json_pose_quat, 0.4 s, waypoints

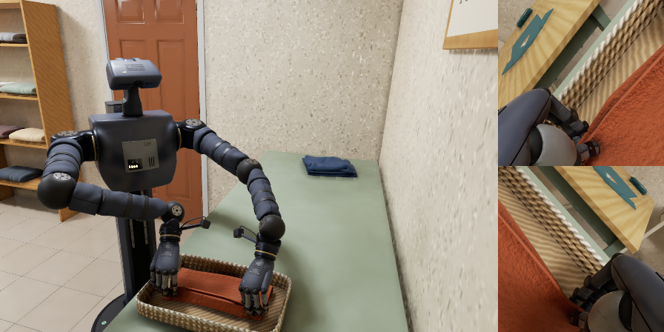R 551 -45 35, 8 -4 -100, 86 -50 9, 2, tips 11 35 125, 22 52 126, 1 53 127, -13 47 122, -28 49 110. L 728 112 36, 13 0 -99, -48 87 -6, 1, tips 23 -34 125, 23 -53 127, 7 -48 126, -13 -47 122, -27 -49 109. Base. Camera 1339 -280 691, -81 49 -33, 52 86 2
{"right": {"position": [0.551, -0.045, 0.035], "rotation": [0.038, 0.867, 0.497, 0.023], "gripper": 0.002, "thumb": [0.011, 0.035, 0.125], "index": [0.022, 0.052, 0.126], "middle": [0.001, 0.053, 0.127], "ring": [-0.013, 0.047, 0.122], "little": [-0.028, 0.049, 0.110]}, "left": {"position": [0.728, 0.112, 0.036], "rotation": [0.062, -0.250, 0.966, -0.016], "gripper": 0.001, "thumb": [0.023, -0.034, 0.125], "index": [0.023, -0.053, 0.127], "middle": [0.007, -0.048, 0.126], "ring": [-0.013, -0.047, 0.122], "little": [-0.027, -0.049, 0.109]}, "base": [0.000, 0.000, 0.000]}

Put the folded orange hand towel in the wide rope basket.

{"right": {"position": [0.553, -0.047, 0.029], "rotation": [0.038, 0.867, 0.497, 0.021], "gripper": 0.000, "thumb": [0.018, 0.069, 0.110], "index": [0.019, 0.033, 0.117], "middle": [0.005, 0.039, 0.120], "ring": [-0.013, 0.048, 0.122]}, "left": {"position": [0.732, 0.112, 0.031], "rotation": [0.063, -0.250, 0.966, -0.015], "gripper": 0.000, "thumb": [0.019, -0.068, 0.110], "index": [0.019, -0.033, 0.117], "middle": [0.005, -0.038, 0.121], "ring": [-0.013, -0.048, 0.122]}}
